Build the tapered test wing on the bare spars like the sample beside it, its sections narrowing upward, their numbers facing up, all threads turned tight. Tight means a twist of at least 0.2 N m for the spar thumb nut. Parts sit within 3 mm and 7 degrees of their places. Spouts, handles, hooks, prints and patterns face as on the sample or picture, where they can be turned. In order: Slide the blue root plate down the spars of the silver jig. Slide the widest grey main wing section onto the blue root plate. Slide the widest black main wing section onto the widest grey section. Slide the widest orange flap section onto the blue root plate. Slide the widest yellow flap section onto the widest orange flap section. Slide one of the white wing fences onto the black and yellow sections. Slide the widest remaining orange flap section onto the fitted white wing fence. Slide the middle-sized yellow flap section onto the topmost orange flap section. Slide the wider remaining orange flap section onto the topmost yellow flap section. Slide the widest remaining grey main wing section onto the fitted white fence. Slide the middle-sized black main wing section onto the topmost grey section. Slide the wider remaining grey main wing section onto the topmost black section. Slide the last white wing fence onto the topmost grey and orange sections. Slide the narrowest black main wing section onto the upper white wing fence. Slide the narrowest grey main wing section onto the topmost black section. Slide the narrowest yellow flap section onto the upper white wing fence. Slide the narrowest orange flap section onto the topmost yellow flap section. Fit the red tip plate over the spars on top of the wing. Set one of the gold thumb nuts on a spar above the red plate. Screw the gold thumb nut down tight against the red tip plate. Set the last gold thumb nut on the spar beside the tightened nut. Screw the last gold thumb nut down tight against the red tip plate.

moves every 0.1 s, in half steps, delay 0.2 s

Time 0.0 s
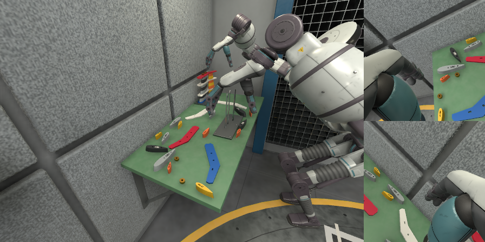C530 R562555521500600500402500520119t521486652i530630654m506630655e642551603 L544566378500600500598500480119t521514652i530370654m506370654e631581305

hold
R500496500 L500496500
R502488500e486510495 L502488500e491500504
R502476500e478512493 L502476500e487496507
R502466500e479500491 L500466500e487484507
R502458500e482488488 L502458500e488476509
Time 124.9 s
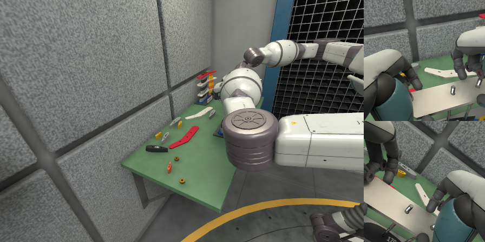C530 R574597494500600500413500549027t524526635i525590636m508556578e709542504 L561596472524589539586500448031t524477636i524407638m508446593e540560325

hold
Lt500498500
Lt500498499
hold
Li500501500
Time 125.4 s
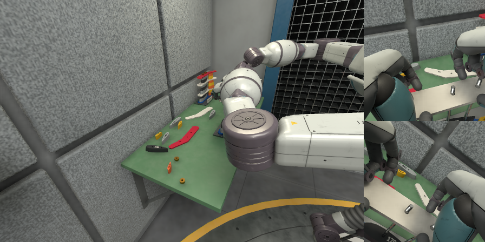C530 R574597494500600500413500549027t524526635i525590636m508556578e709542504 L561596472524589539586500448027t524473634i524406637m508446593e540560325

Lt501495499i501505499m500500497
Lt501492498i502509498m500501496
Lt501490497i502510497
Lm500500496
Lm500500496
Lm500500496
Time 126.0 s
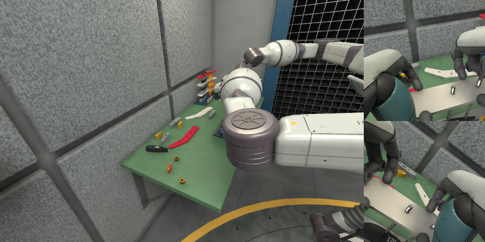C530 R574597494500600500413500549026t524526635i525590636m508556578e709542504 L561596472523589539586500449025t524473633i525409637m508447589e540560325

Lm500500496
R500500500500500502500t501518494i503481493 Lm500500496
Rt500506498i501493498
Rt500499500i500501500 Lm501500496
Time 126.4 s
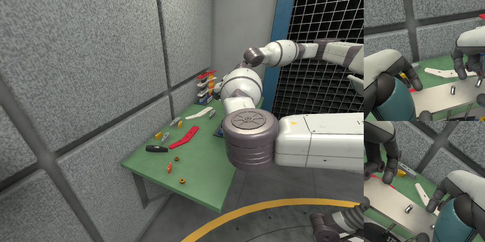C530 R574597494500600500413500549026t524526635i525590636m508556578e709542504 L561596472523589539586500449025t524473633i525408637m508446584e540560325

hold
Rt500498500i500502500
Rt500497500i500503500m500499503 Lm500498498
Rt497495506i499505504m500498508
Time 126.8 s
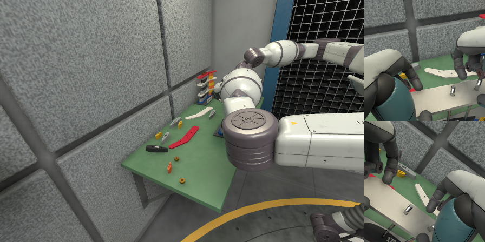C530 R574597494500600500413500549027t524525634i525590636m508556578e709542504 L561596472524589539586500448025t524472633i525408637m509446580e540560325

Rt496495507i498506506m500498509
Rt499497505m500499509
Ri499501502m500500507
R502498500m500501505 L500502500
